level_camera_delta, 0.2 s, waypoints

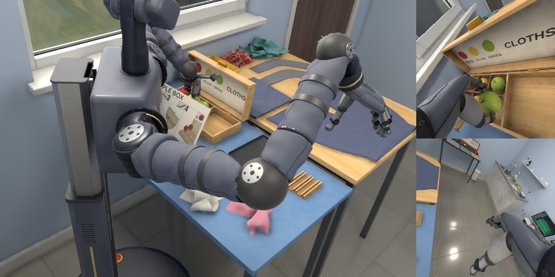R 380 525 777, 0 100 0, 100 0 9, 96, tips 15 -12 123, 21 106 124, 4 106 125, -13 107 122, -28 104 102. L 6 943 1536, 0 100 0, -16 0 -99, 47, tips 15 -16 124, 24 -78 125, 6 -79 125, -10 -43 56, -22 -41 51. Base. Camera 1061, 4 60 80, 100 -7 0

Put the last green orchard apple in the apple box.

R500500499 L480528510500500500486t502488498i499507499m500506499r500500500l500500500 B500500500
